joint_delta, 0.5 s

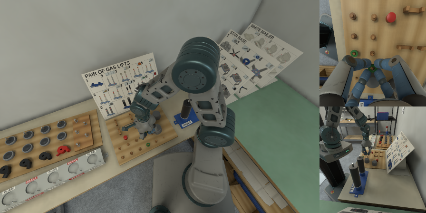R joints 12 -84 21 132 0 27 87, 312 245 76, 0 1 -100, 97 -25 0, 17, tips 0 -18 157, 17 0 157, 0 18 157, -19 0 157. Torso joints 589. Base. Head 1 57. Camera 10 165 788, 55 1 -84, 2 -100 0

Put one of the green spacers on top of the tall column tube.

R606538312531499660357485t500505498i494500497m500495498r507500497 B500500500 E500500
